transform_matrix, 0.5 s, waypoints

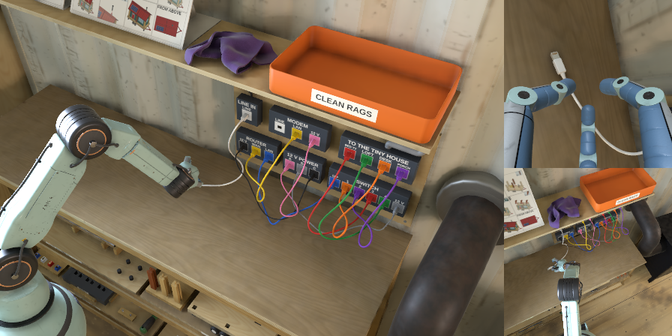R 578 -85 94, 65 41 -64, 71 -63 32, 33, tips 0 -25 147, 21 12 147, -21 12 147. Base. Camera -338 -902 1298, 61 38 -70, 52 -85 0
matrix: 0.270 0.711 0.649 0.578 0.664 -0.626 0.410 -0.085 0.698 0.320 -0.641 0.094; gripper: 0.033; thumb: 0.000 -0.025 0.147; index: 0.021 0.012 0.147; middle: -0.021 0.012 0.147
base: 0.000 0.000 0.000

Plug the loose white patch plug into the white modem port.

matrix: -0.105 0.902 0.418 0.567 0.675 -0.244 0.696 -0.093 0.730 0.356 -0.583 0.078; index: 0.022 0.013 0.147
